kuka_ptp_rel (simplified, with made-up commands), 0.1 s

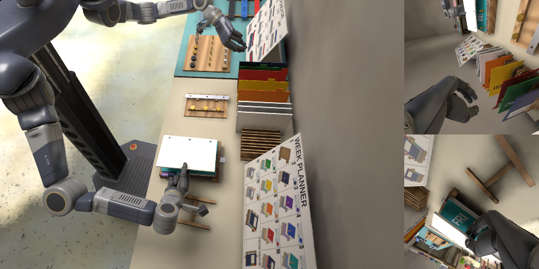R joints 51 51 -69 58 100 -94 81, 488 -168 125, -17 99 2, -2 2 -100, 0, tips 15 36 124, 24 52 125, 6 51 125, -10 42 56, -22 42 51. L joints 80 58 -72 91 95 -49 -111, 580 361 262, 85 15 -50, -18 98 0, 11, tips 15 -34 125, 23 -60 126, 6 -60 125, -10 -40 66, -21 -39 59. Torso joints 629. Base. Camera 694 -528 956, -19 52 -84, 96 28 -5

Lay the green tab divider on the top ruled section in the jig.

L: PTP_REL {A1 0.07, A2 -0.54, A3 -0.17, A4 -0.19, A5 -0.12, A6 0.09, A7 -0.57}
